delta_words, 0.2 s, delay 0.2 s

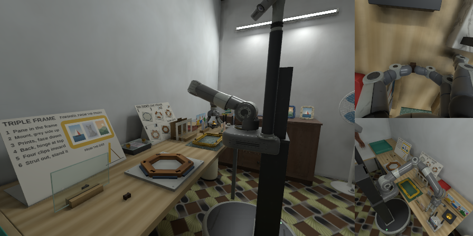R 339 342 1548, -1 100 1, 93 1 -36, 5, tips 0 -17 158, 30 102 173, 0 11 160, -30 104 173. Base. Camera 361, 0 16 99, 100 0 0

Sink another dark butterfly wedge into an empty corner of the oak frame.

R left 7 up 70 away 7 tipaway 5 cw 1 tipleft 2 close 5t500506497i500498501m500491495r500504497 B500500500
